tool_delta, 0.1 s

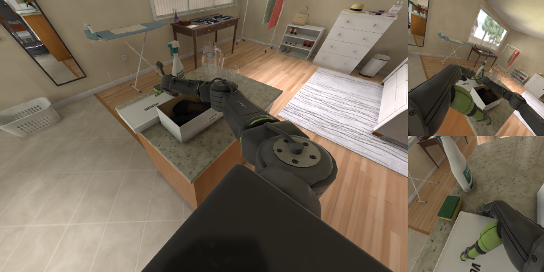R -234 469 727, -68 65 34, 62 27 73, 96, tips 15 -12 123, 21 106 124, 4 106 125, -13 106 122, -28 107 100. L -292 102 129, 74 41 54, 52 17 -84, 96, tips 15 12 123, 21 -106 124, 4 -106 125, -13 -107 122, -28 -104 102. Camera 531, 0 77 64, 100 0 0

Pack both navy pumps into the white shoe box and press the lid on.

R496474506500500500500t499500500i500500500m501500500l499500500 L500500500500500500500
